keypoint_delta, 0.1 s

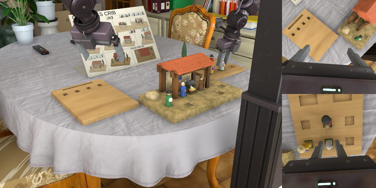R 362 433 1270, -15 97 21, 82 0 57, 35. L -121 261 856, 18 85 50, 94 0 -34, 110. Base. Camera 1252, -1 42 91, 100 2 0

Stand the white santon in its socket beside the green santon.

R499505500 B500500500
